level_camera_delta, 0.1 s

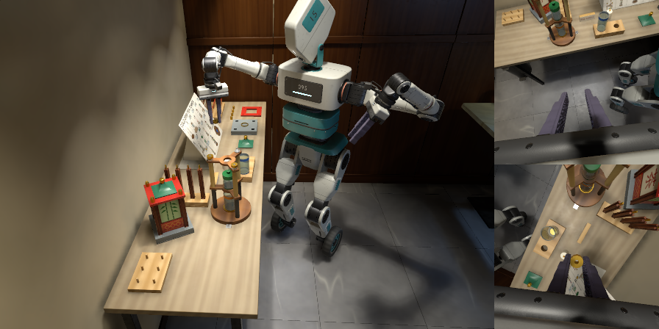R -167 721 1433, 0 100 0, -96 0 -28, 25. L 398 692 1196, -50 87 6, 12 0 99, 36. Base. Camera 1060, -2 56 83, 100 3 0

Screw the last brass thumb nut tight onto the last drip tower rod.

R500500501500500500485 L500500501500500500500 B518501553
